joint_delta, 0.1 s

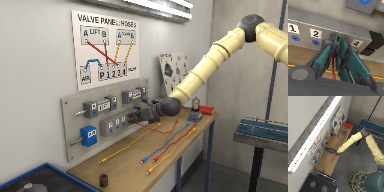R joints 128 30 29 110 23 50 128, 913 -228 135, 90 -10 -42, -11 -99 -1, 10. Torso joints 629. Camera 382 558 485, 50 -83 -24, -86 -51 0

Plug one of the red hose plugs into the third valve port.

R501502500503497501501490
